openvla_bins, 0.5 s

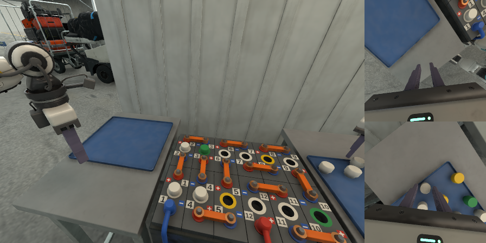R 668 140 550, 18 76 63, 56 45 -69, 50. L -296 96 427, 0 84 54, 73 37 -57, 30. Base. Camera 464, 0 -84 -54

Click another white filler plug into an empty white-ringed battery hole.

128 133 131 127 127 128 19 128 128 128 128 128 128 59 128 128 128
